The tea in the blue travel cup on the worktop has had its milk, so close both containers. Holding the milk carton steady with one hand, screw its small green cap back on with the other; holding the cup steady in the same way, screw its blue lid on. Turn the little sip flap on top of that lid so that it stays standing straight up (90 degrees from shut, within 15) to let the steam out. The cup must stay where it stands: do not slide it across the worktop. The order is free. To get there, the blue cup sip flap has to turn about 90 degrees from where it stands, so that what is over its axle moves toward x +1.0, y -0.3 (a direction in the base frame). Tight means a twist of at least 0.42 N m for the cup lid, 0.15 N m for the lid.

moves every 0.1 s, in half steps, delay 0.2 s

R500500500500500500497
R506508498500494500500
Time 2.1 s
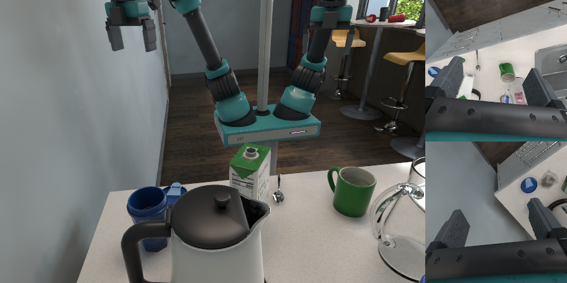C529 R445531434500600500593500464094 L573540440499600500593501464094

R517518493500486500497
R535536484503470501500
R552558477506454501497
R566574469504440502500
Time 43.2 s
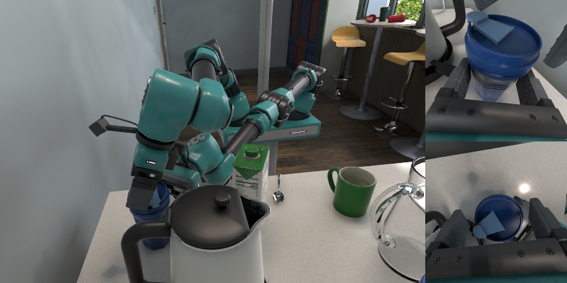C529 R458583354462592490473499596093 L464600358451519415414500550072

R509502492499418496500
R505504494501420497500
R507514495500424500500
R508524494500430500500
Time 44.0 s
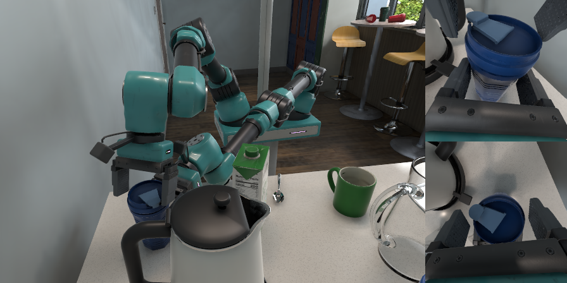C529 R461588351492593465402500522093 L464600358451519415413500550072

hold
R500500500500500500497
hold
R500500500500500500497
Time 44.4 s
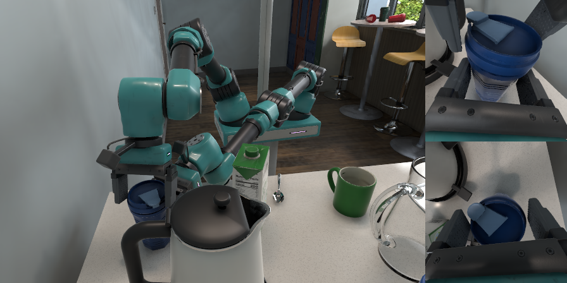C529 R461589351495593464401500514087 L464600358451519415413500550072

hold
R500500500500500500497
hold
R500500500500500500497
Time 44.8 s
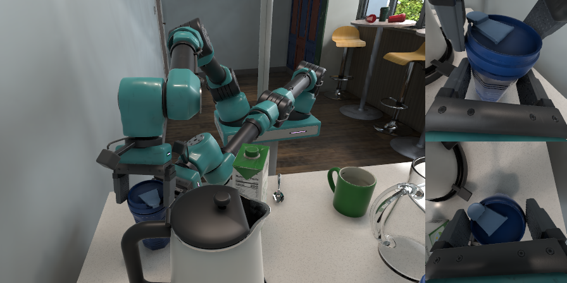C529 R461589351495593464401500514084 L464600358451519415413500550072

hold
R500500500500500500497
hold
hold
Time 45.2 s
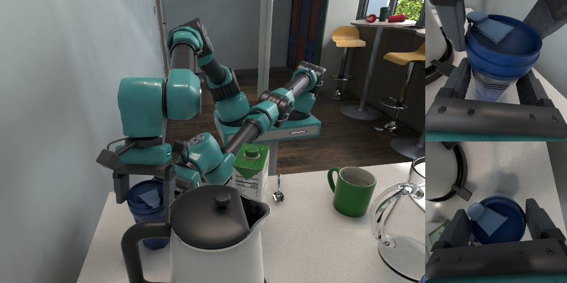C529 R461589351495593464401500514084 L464600358451519415414500550072

R498500501500516500500
R496500501500536500500
R494500502500558500500
R491500504500574500500
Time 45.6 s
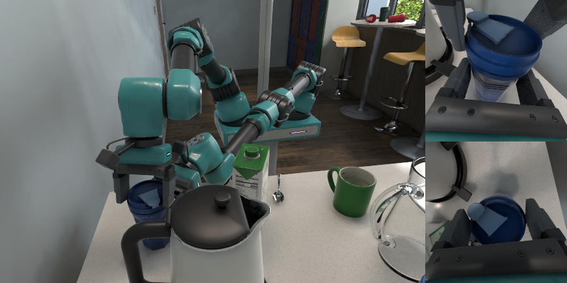C529 R461589351491593465403500526084 L464600358451519415414500550072

R492502506500582500500
R493500507502584499500
R494500509502582499500
R494500509501580502500
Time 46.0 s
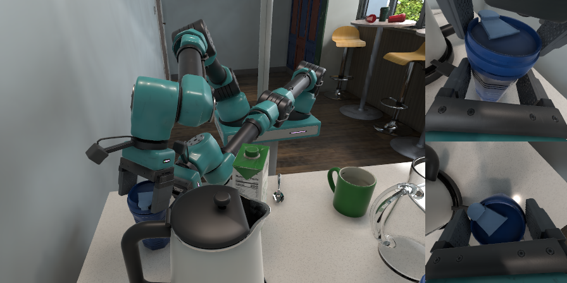C529 R459589352475593474428500569084 L464600358451519415414500550072

R497500509501570502500
R498500508500562500500
R498502508500552500500
R499502506501544502500
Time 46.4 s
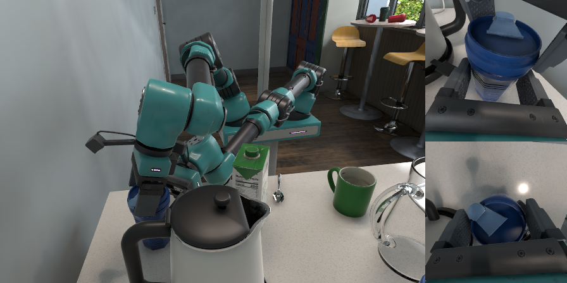C529 R458589354465593491474500597084 L464600358451520415414500550072

R501500504501530502500
R499500503500514500510
hold
R500500500
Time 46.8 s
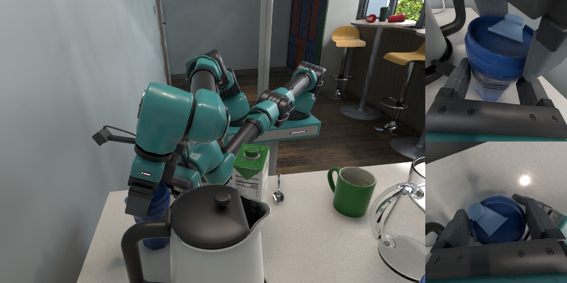C529 R458589355464593500502501600084 L464600358451520415414500550072

hold
R500502500500498500500
R499500498500486500500
R499500496500468500500
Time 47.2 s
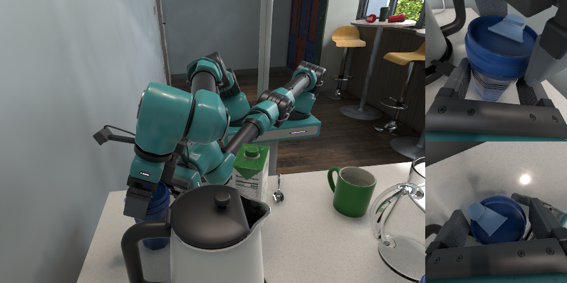C529 R458589355464593500502500600094 L464600358451520415413500550072

R503498493500446500500
R503500491500428500500
R503498491500420500500
R506500491499418498500
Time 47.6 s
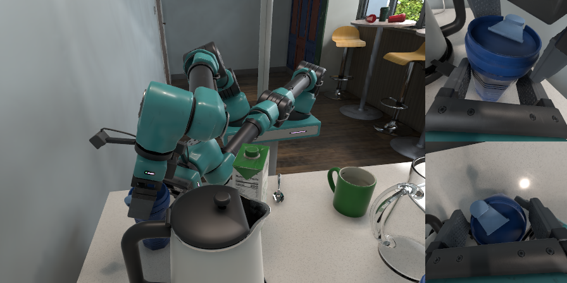C529 R458589354466593488466500594094 L464600358451519415413500550072

R509500492499420498500
R507500493500420500500
R508498494500424500500
R508498494499430498500
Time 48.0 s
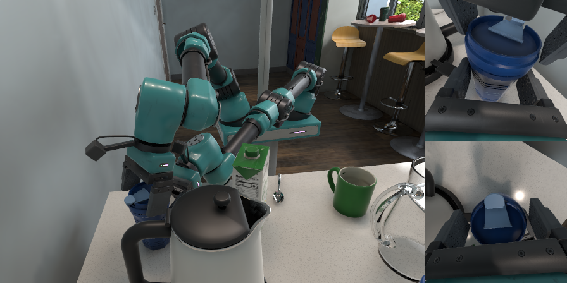C529 R460589352477593472423500563094 L464600358451519415414500550072

R508498497499444498500
R504500499500456500500
R503500501500476500500
R502502499500492500497
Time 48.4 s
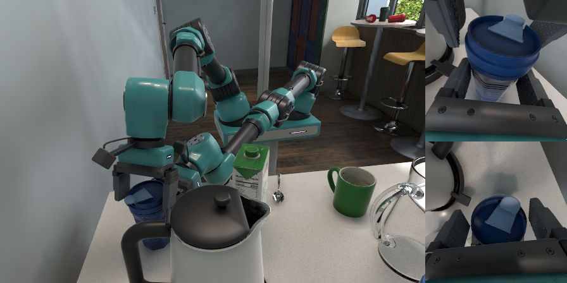C529 R461589351493593464402500521094 L464600358451519415414500550072

R502500499
R500500500500500500497
hold
R500500500500500500497
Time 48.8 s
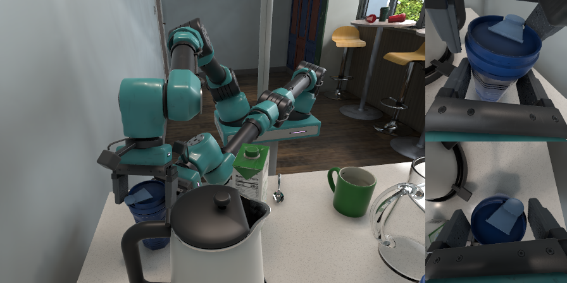C529 R462589351495593464401500514088 L464600358451519415414500550072

hold
R500500500500500500497
hold
R500500500500500500497
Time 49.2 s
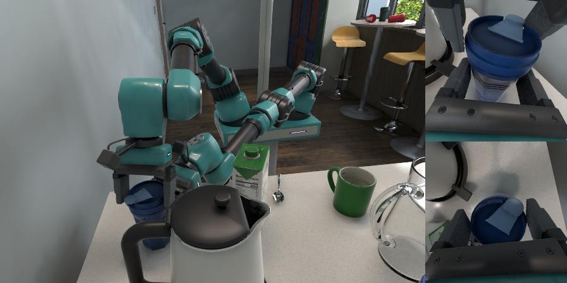C529 R461589351495593464401500514084 L464600358451519415413500550072

hold
R500500500500500500497
hold
hold
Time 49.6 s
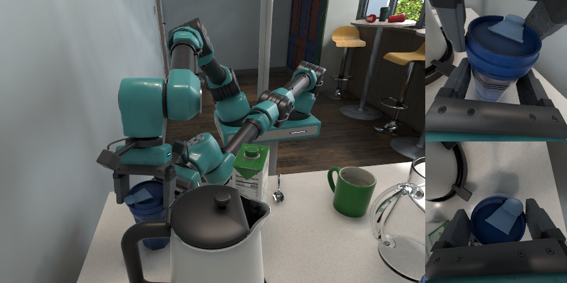C529 R461589351495593464401500514084 L464600358451519415413500550072

R498500501500516500500
R496502501500536500500
R494502502503558501500
R491502504503574501500
R492502506500580500500
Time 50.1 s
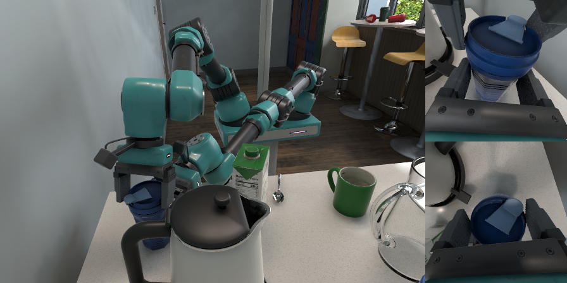C529 R460589351487593467407500538084 L464600358451519415414500550072

R493502507498582501500
R493502507501580502500
R494502509501576502500
R496502508501568502500
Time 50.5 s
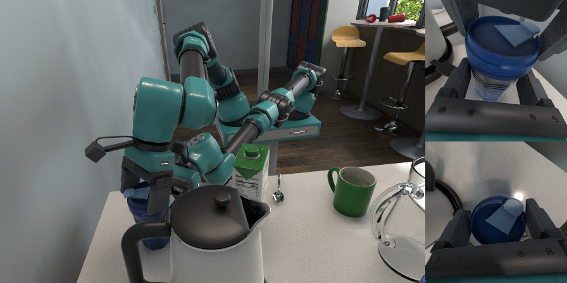C529 R459589353472593477438500579084 L463600358451519415413500550072

R497502507501558502500
R499502506500544500500
R499502506500534500500
R499502503500522500500
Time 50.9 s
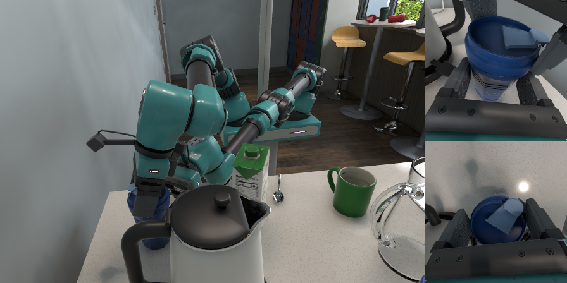C529 R458589354465593493479500598084 L464600358450520416414500551072

R501500497500492500500 L500500500500500500500
hold
hold
hold
